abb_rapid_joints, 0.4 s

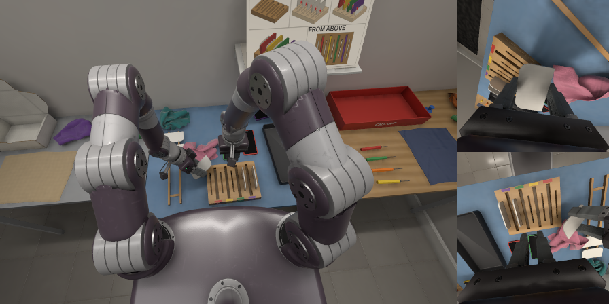R joints -27 23 22 112 1 22 22, 365 -36 1001, 0 1 -100, -7 100 1, 19. L joints 3 47 18 116 -88 -29 27, 370 98 905, 2 -48 -87, 85 47 -24, 59. Torso joints 807. Base. Head -3 60. Camera 9 -3 1666, 49 -3 -87, -5 -100 0
T_ROB_R: MoveAbsJ [-26.6,23.4,22.4,111.6,0.6,22.0,22.1], vmax, fine, tool0;
T_ROB_R: g_MoveTo 19.1;
T_ROB_L: MoveAbsJ [3.2,47.5,17.9,116.0,-88.0,-29.0,26.7], vmax, fine, tool0;
T_ROB_L: g_MoveTo 58.8;
Set_torso [806.9];
Set_base [0.0,0.0,0.0];
Set_head [-2.9,60.2];

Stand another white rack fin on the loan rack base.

T_ROB_R: MoveAbsJ [-26.5,23.4,22.4,111.6,0.6,22.1,22.1], vmax, fine, tool0;
T_ROB_L: MoveAbsJ [6.9,54.3,13.3,114.7,-99.0,-40.9,43.4], vmax, fine, tool0;
T_ROB_L: g_MoveTo 47.8;
Set_head [-3.0,60.1];
